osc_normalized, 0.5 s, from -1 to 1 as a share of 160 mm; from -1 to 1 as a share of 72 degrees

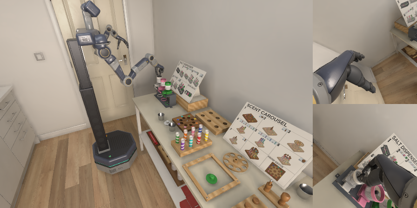R 585 -101 248, 3 2 -100, 97 26 3, 2, tips 15 34 124, 16 57 126, 7 45 65, -10 42 57, -21 41 52. L 352 369 465, 0 0 -100, -100 0 0, 96, tips 15 12 123, 21 -106 124, 4 -106 125, -13 -107 122, -28 -104 102. Base. Camera -32 -1483 803, 33 79 -51, 91 -40 -4

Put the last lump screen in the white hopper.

[0.007, 0.002, -0.124, -0.001, 0.002, 0.001, 1.00, 0.000, 0.000, 0.000, 0.000, 0.000, 0.000, 0.000, 0.000, 0.000, 0.000, 0.000, 0.000, 0.000, 0.000, 0.000, 0.000, 0.000, 0.000, 0.000, 0.000, 0.000, -1.00, 0.000, 0.000, 0.000, 0.000, 0.000, 0.000, 0.000, 0.000, 0.000, 0.000, 0.000, 0.000, 0.000, 0.000, 0.000, 0.000, 0.000, 0.000]
